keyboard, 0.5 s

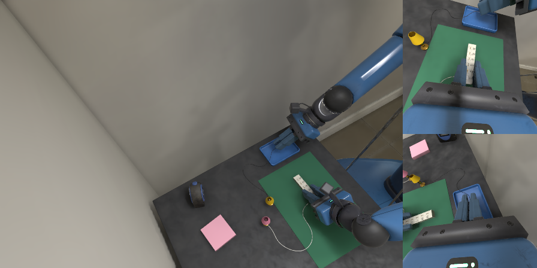R 109 869 493, -73 64 -23, -29 1 96, 7. L 179 888 332, -37 64 68, 88 0 48, 19. Camera 911, -14 83 54, 99 17 0

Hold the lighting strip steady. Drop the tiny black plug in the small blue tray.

R> f10 w1 z21 L> r5 z21
